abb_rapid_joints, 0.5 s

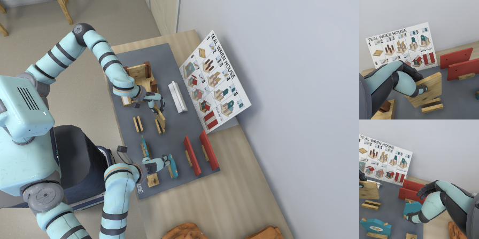R joints 90 89 -34 122 -122 98 -124, 500 -216 264, 13 43 -89, 96 -29 0, 48, tips 13 9 104, 18 70 105, 4 70 105. L joints 118 53 -80 106 -132 76 -90, 580 -10 182, 9 -50 -86, -97 -23 3, 5, tips 13 -29 104, 18 -46 105, 4 -47 105. Torso joints 144. Base. Camera 463 -379 1044, 20 33 -92, 94 -34 9
T_ROB_R: MoveAbsJ [90.2,89.3,-34.3,122.3,-122.4,98.3,-124.5], vmax, fine, tool0;
T_ROB_R: g_MoveTo 48.5;
T_ROB_R: Set_thumb [12.7,8.8,104.5];
T_ROB_R: Set_index [17.7,69.8,105.2];
T_ROB_R: Set_middle [3.6,69.9,105.3];
T_ROB_L: MoveAbsJ [118.4,53.2,-79.9,105.5,-132.0,76.2,-89.8], vmax, fine, tool0;
T_ROB_L: g_MoveTo 4.7;
T_ROB_L: Set_thumb [13.1,-29.1,104.2];
T_ROB_L: Set_index [18.4,-45.9,105.1];
T_ROB_L: Set_middle [4.1,-46.9,104.9];
Set_torso [144.4];
Set_base [0.0,0.0,0.0];

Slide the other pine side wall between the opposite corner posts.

T_ROB_R: g_MoveTo 48.4;
T_ROB_R: Set_thumb [12.8,8.7,104.9];
T_ROB_R: Set_index [17.6,70.1,105.3];
T_ROB_R: Set_middle [3.6,69.5,104.6];
T_ROB_L: MoveAbsJ [129.7,51.9,-82.6,101.8,-131.3,95.0,-81.5], vmax, fine, tool0;
T_ROB_L: g_MoveTo 0.0;
T_ROB_L: Set_thumb [14.0,-39.4,100.5];
T_ROB_L: Set_index [17.5,-38.5,102.3];
T_ROB_L: Set_middle [3.7,-43.8,103.3];
Set_base [-0.2,0.1,0.0];
